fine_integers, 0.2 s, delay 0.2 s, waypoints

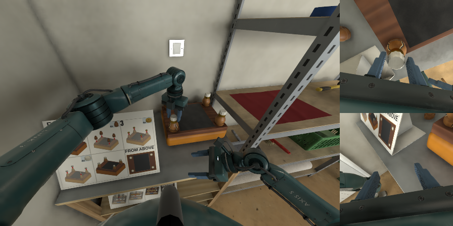R 341 -94 115, 23 79 -57, 96 -27 0, 76. L 547 -20 187, 0 1 -100, -50 -87 -1, 45. Base. Head 0 39. Camera 115 0 563, 78 0 -63, 0 -100 0
34092,-9439,11475,-18975,-14372,-9928,7600,54733,-1961,18748,-30275,8135,0,4483,0,0,0,9,6806

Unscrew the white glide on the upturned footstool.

34085,-9448,11522,-18955,-14290,-9866,7600,54712,-1991,18828,-30309,8021,-9,2183,43,-2,7,34,6800
